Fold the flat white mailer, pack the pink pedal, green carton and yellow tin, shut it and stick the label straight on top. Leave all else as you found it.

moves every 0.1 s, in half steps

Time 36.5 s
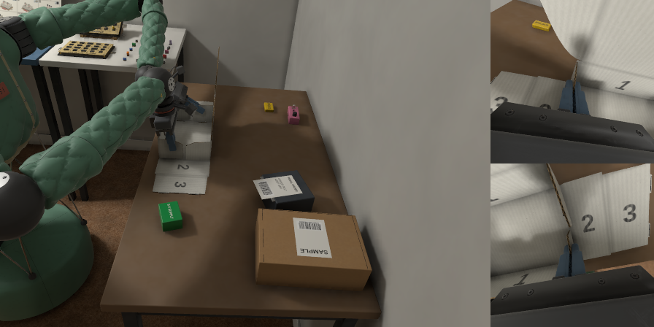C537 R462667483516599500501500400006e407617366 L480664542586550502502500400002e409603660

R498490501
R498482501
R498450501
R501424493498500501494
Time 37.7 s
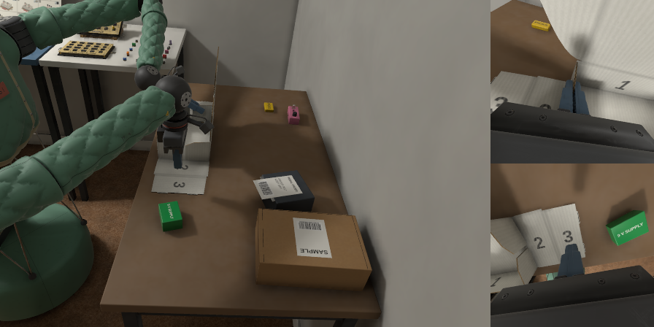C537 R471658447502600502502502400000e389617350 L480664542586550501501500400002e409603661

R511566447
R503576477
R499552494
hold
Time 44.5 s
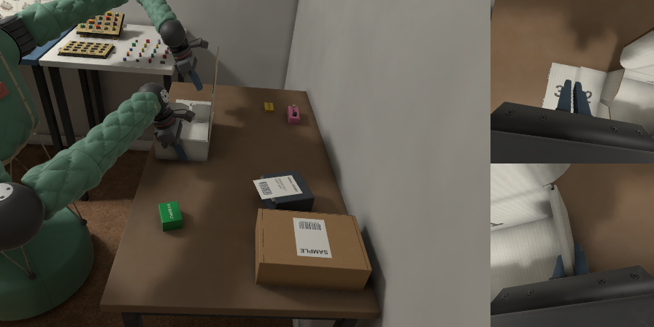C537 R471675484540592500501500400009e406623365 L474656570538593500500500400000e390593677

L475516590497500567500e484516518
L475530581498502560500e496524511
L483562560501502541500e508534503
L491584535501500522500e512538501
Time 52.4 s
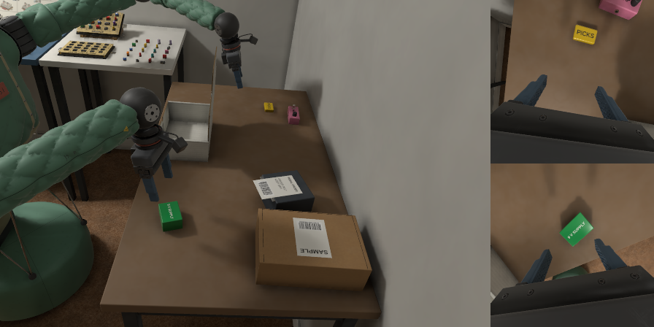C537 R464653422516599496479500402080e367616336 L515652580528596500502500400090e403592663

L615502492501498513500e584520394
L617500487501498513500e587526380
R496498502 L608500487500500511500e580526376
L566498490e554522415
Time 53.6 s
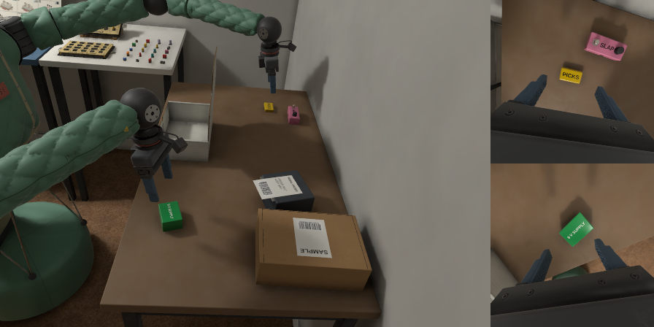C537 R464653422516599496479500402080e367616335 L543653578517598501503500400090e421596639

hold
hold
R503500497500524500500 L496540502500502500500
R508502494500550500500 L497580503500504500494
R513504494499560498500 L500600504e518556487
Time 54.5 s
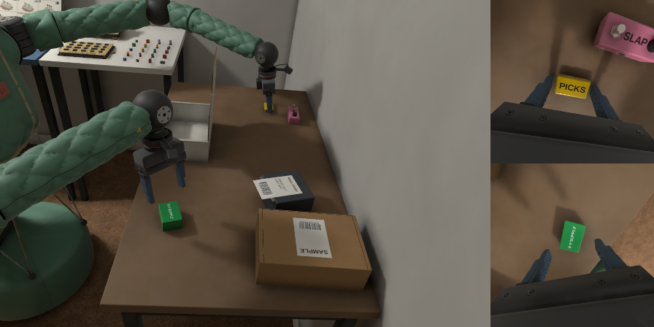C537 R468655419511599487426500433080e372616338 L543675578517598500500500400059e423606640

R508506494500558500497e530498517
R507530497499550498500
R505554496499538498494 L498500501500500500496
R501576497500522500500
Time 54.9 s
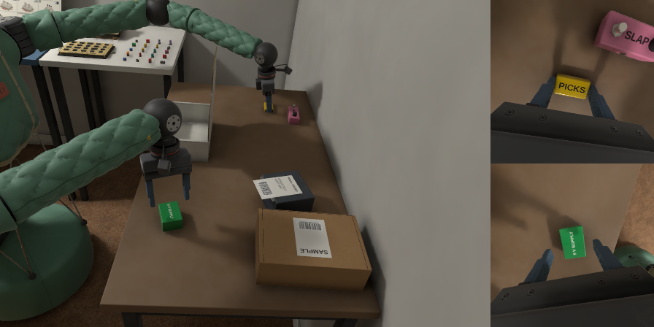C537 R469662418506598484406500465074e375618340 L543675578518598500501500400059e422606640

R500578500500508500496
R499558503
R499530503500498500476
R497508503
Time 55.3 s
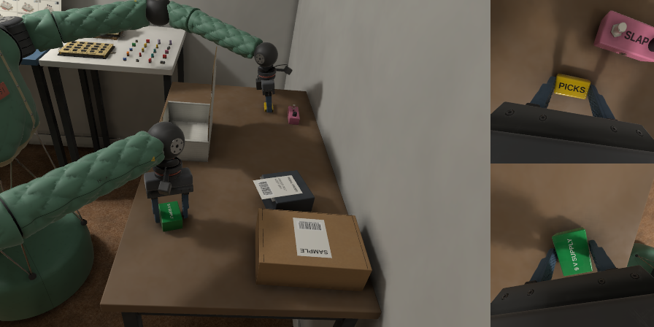C537 R470675417505599484405500468050e375622340 L543675578518598500501500400059e422606640

hold
hold
R498500501
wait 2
L499456503
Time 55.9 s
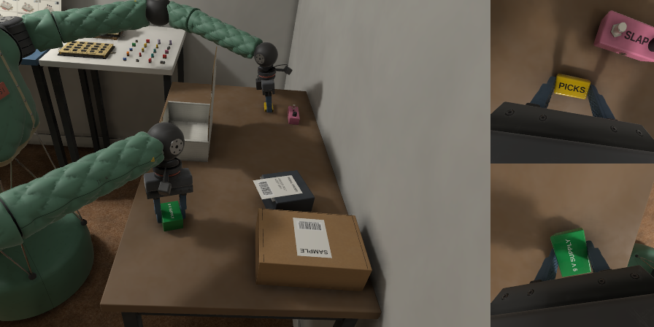C537 R470675418505599484405500468049e375622340 L543675578518598500501500400059e423606640

L497410503e503470483
Re511498506 L496384502e504456479
L487390501e500460485
L451420504e484470518
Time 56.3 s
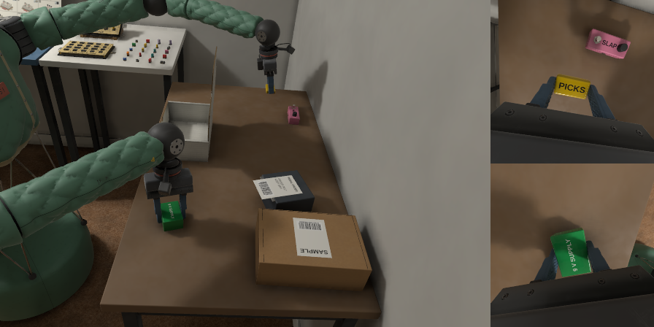C537 R470675417505599484405500468049e375622340 L541653578518598500501500400059e421597640

L412452509e465478553
L388480513e453486571
L374494513e448494576
L371500510e447500572
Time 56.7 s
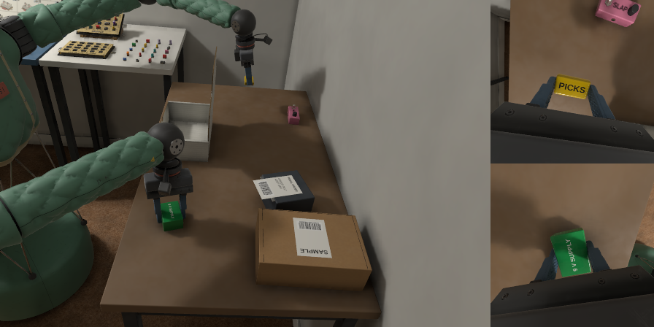C537 R470675417505599484405500468049e375622339 L517649580519598500501500400059e409591656

L371504510e445502568
L371502510e445502564
L370502508e446504559
L376502492e458504543
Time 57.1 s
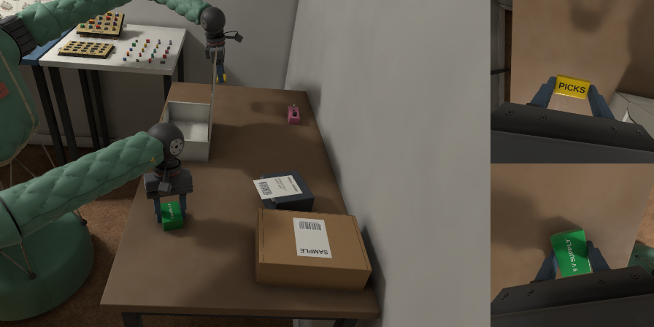C537 R470675417505599484405500468049e375622339 L491650581519598500501500400059e395590672

L382502472e472500526
L404502433e504494494
L428502403e536488462
L448504383e556484440
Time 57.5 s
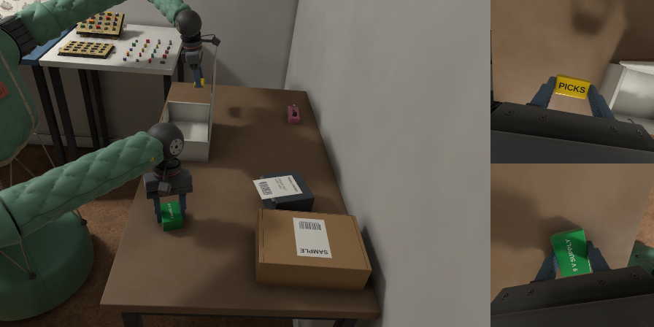C537 R470675417505599484405500468049e375622339 L473650566518598501501500400059e393588673

L455502380e560482429
L457502379e563482421
L458498383e561484420
L459500385e560486414
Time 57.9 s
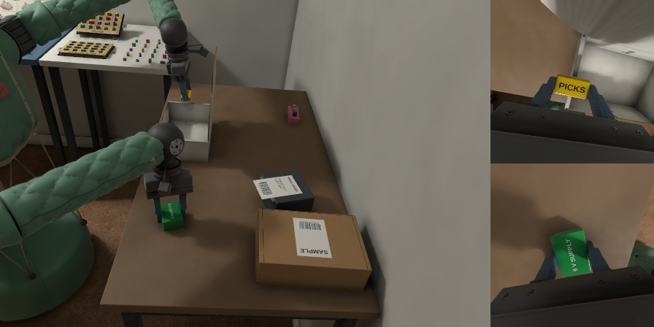C537 R470675417505599484405500468049e375622340 L464651540518598501501500400059e405583658

L460500391e554488415
L474498433
L490496478
hold
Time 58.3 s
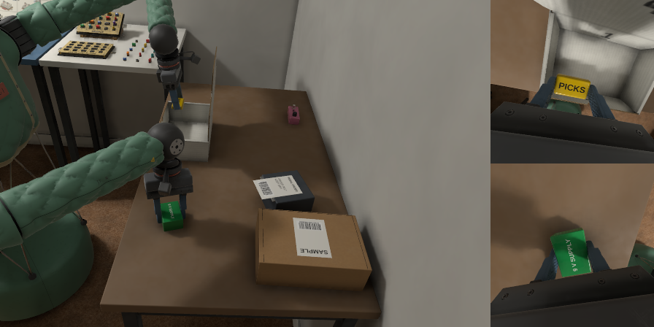C537 R470675417505599484405500468049e375622340 L460651527518598500501500400059e411580647

L498498505
hold
hold
L499496503
L498494505
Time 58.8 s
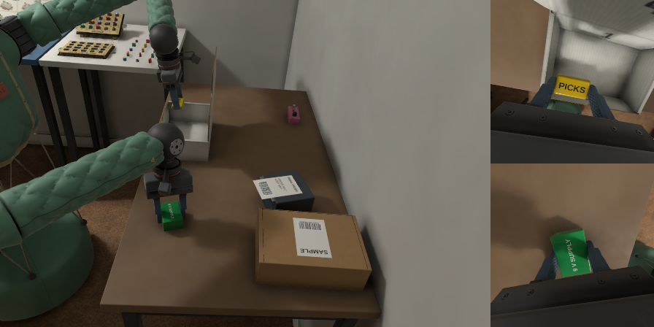C537 R470675417505599484405500468049e375622340 L460651528518598500501500400059e411580647

hold
hold
hold
L498536501
L496576502e521540493
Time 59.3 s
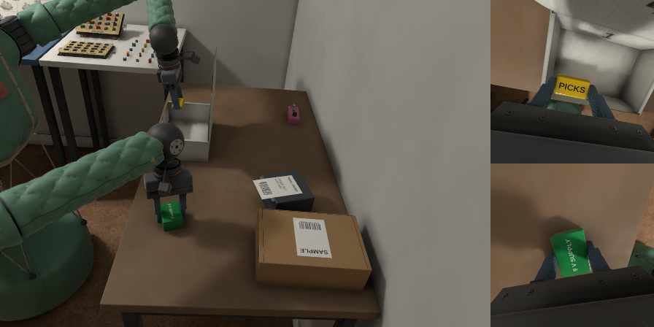C537 R470675417505599484405500468049e375622340 L460654528518598500501500400059e412582647

L499592503e524546489
L499586503e523550492
L496568502e518540492
L496546502
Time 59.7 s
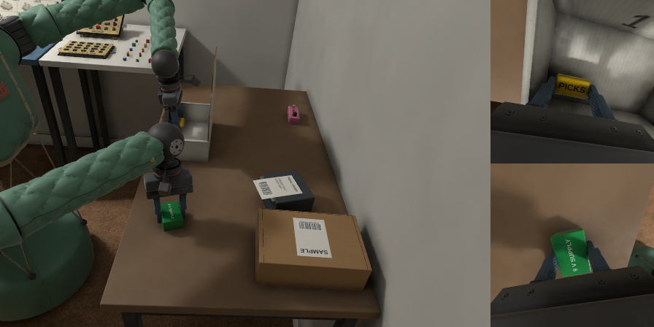C537 R470675417505599484405500468049e375622340 L460671528517598500501500400059e415590646

L498520501
hold
hold
R499454503 L498498501500500500513
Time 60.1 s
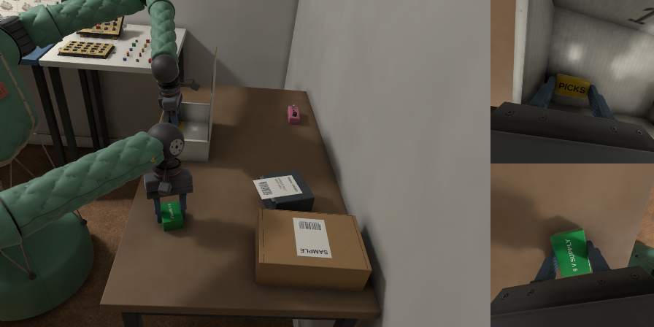C537 R470675417505599484405500468049e375622340 L460675528518598500501500400059e416591646

R499408503 L498496501
R498380505499498498500e513466510 L499492503
R495388518499490498500e520462515 L497480503
R496420559500460500500e538470527 L496442502
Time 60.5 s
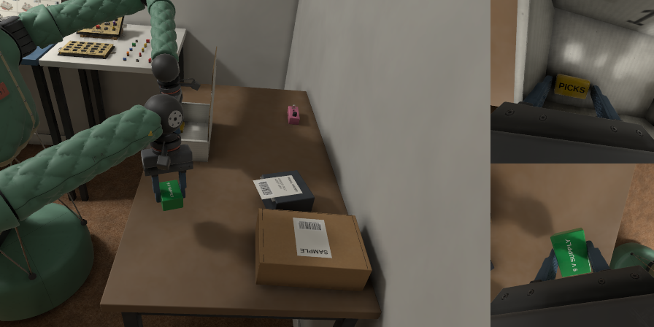C537 R470657418506598484406500466049e376615341 L460674528518598500501500400072e415590646

R497464602498428501500 L499406503
R498488628498410501500 L502386510500498500500e482456504
R499498634500408500500 L503394525500494500500e476460515
R498500637502418499500 L510430566497482499500e463482545
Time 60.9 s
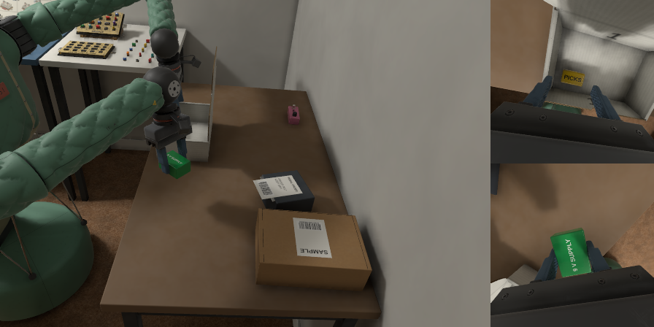C537 R470650440513598488436499423049e388612349 L460655529518598500502500400072e410581649

R500500632502434499500 L520478607497472497497e453510571
R505500634500452500500 L525500629497468497500e446524581
R509500636500466500500 L528504632497466497500e445526577
R509498632500478500500 L536502624497464497500e451526566
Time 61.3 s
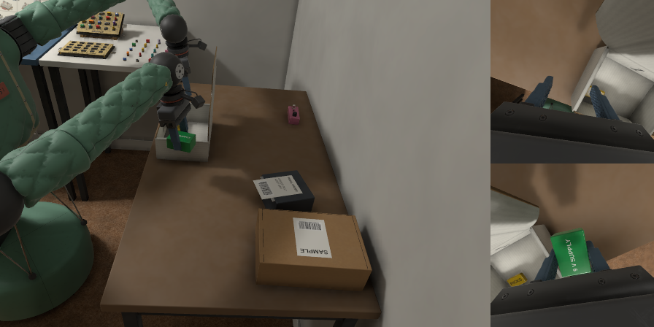C537 R470651468517598495476499403049e404611363 L465650552519598502522497402069e397583666

R509498627500482500500 L545500620498464496500e458526554
R509500627502482499500 L561498611498466495500e470524540
R510500629502480499500 L576498606498466495500e483522525
R511498627500480500500 L584498598497466497500e496518511
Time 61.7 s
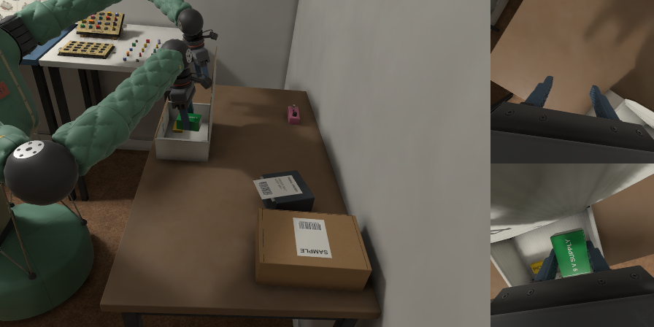C537 R473651496517598498490500400049e419609383 L476651577521598504546494411069e389587676

R509500619500482500500 L590498589497464497500e508516499
R504498573502490499500 L603496559498462495500e534512474
R498496525 L616496525498460495500e562506444
L618496480498462495500e585502416
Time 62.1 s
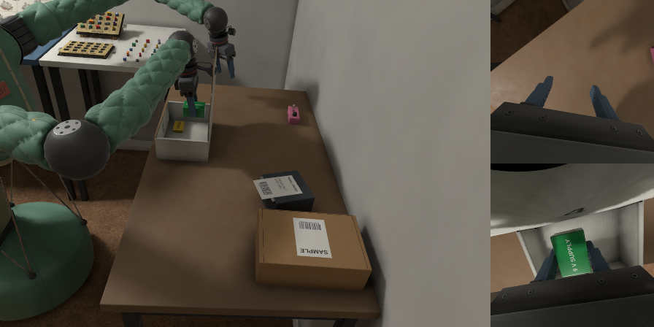C537 R474652517517599499500499400049e427609397 L497651594521597507568490427069e393589673

L618496449498464495500e597504398
L615498438498466495500e598508386
L617502434498464495500e597514375
L614500436498466495500e591520370
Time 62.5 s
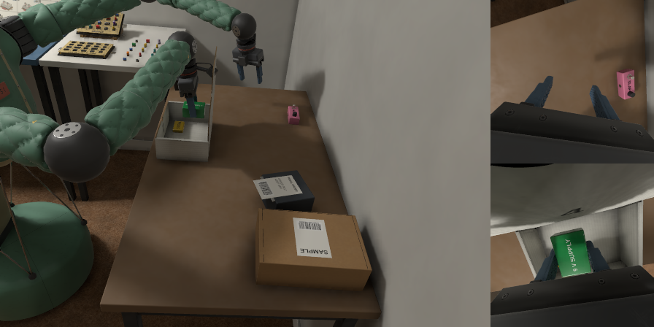C537 R474652517517598500500500400049e427609397 L526652584521597511587487452069e411589652

L614498431498466495500e589524357
L612498432498466495500e585534348
L611498430498466495500e579544335
L597500439498470495500e569546335
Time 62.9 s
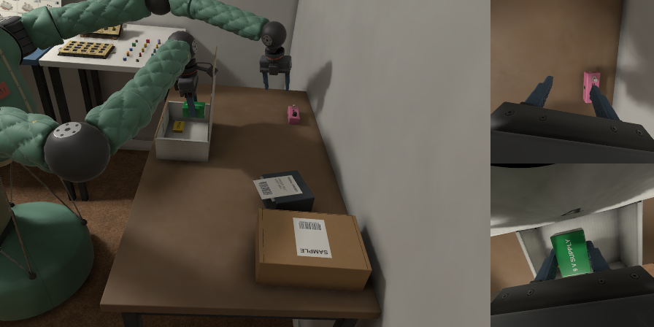C537 R474652516517598500500500400049e427609397 L547652573520597514595484473069e427593624

L589500445498474495500e557552330
L570498455498478495500
L534498474
L508496490
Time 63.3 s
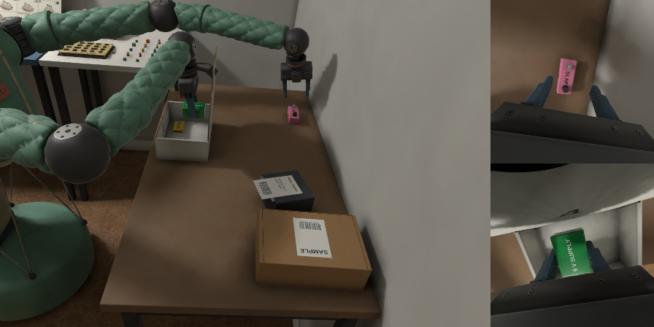C537 R474652516517598500500500400049e427609397 L565653563519597516598482491069e435598600

L497494499501500497500
L495496498
hold
R500510500 L497510499
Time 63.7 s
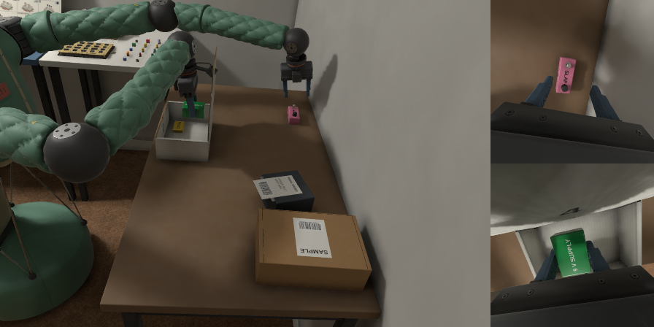C537 R474652516517598500500500400049e427609397 L566652562520597516598481491069e435598599

R500542500 L496542502
R498574501 L495572502500500500493
R498586501e505550502 L497584503e512558477
R496582502e503544503 L496576502500500500490
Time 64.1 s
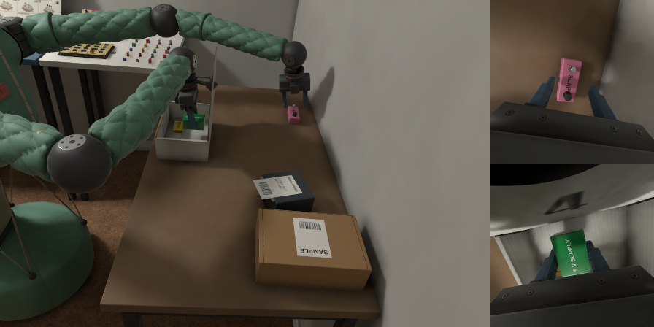C537 R475665516517599500500500400049e427616396 L566666563520597516598481491062e436604601

R496560500 L496548500e510544469
R496536500e504532505 L494522501e511534471
R498510501
L495504502
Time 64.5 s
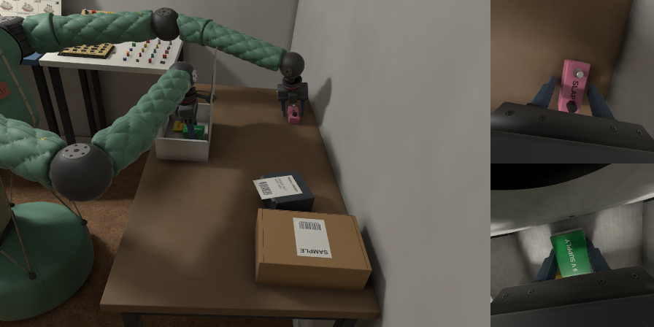C537 R474674516517598500500500400049e427620396 L565673563520597516598481491058e436607602

hold
L498498501500500500475
hold
hold
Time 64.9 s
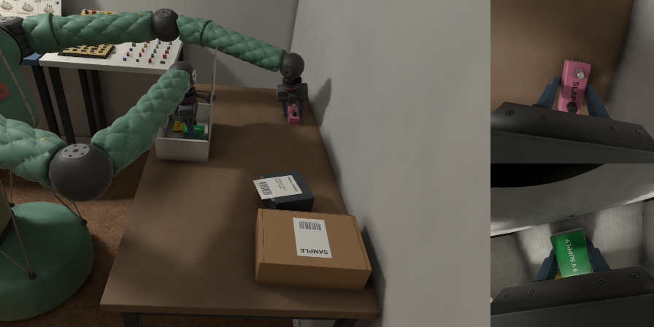C537 R474674516518598500500500400049e427620396 L565673563520597516598481491042e436608601

hold
hold
hold
R498502501500500500513 L498452501
R498498501 L496406502
